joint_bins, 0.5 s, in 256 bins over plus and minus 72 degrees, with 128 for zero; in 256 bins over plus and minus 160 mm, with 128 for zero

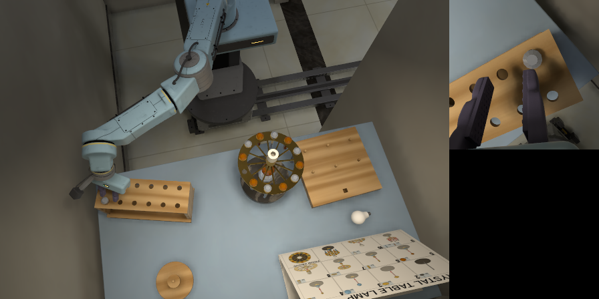R joints 14 81 -82 52 73 76 122, 687 -466 945, 40 -27 -88, -54 -84 1, 31. Torso joints 546. Base. Camera 996 -148 1947, -35 6 -94, 21 98 -2

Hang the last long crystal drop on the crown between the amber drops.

135 131 128 116 128 126 135 111 128 128 128 128
